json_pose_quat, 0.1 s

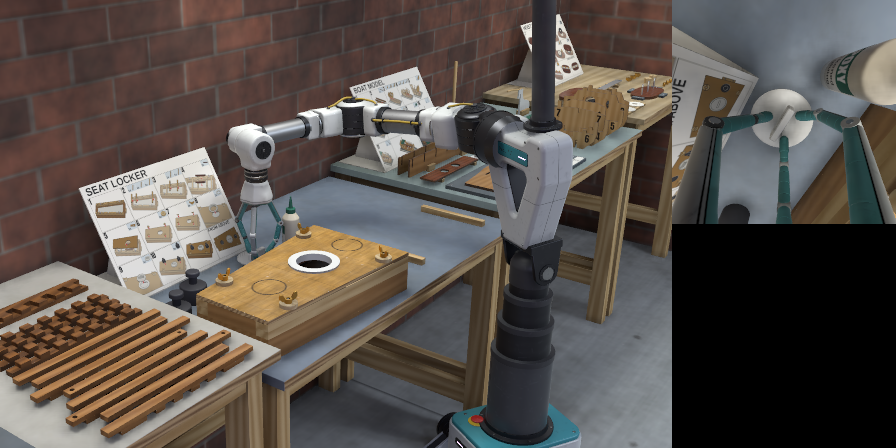R 570 -422 27, 0 -1 -100, -51 86 0, 40, tips 0 -26 200, 23 13 199, -23 13 200. Base. Camera 1268 1604 971, -38 -84 -37, -91 41 1
{"arm": {"position": [0.570, -0.422, 0.027], "rotation": [0.001, 0.263, -0.965, 0.003], "gripper": 0.040, "thumb": [0.000, -0.026, 0.200], "index": [0.023, 0.013, 0.199], "middle": [-0.023, 0.013, 0.200]}, "base": [0.000, 0.000, 0.000]}

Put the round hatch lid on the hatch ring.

{"arm": {"position": [0.571, -0.422, 0.027], "gripper": 0.032, "thumb": [0.000, -0.021, 0.200], "index": [0.019, 0.011, 0.199], "middle": [-0.019, 0.010, 0.200]}}
